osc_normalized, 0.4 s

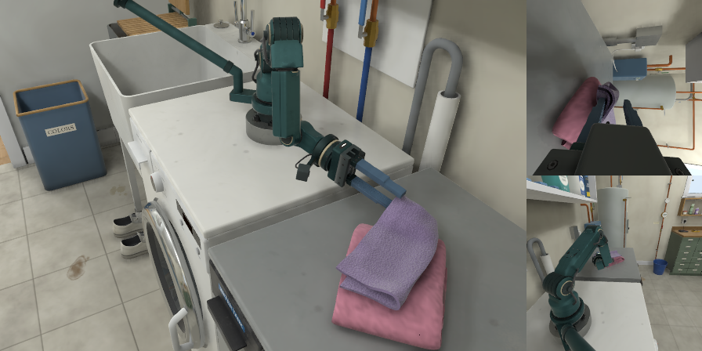R 331 320 97, 46 87 -18, 21 9 97, 34. Camera 990 275 595, -77 -24 -59, -29 96 0

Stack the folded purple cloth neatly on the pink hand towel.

[0.030, 0.052, 0.006, 0.000, 0.000, 0.000, 0.15]
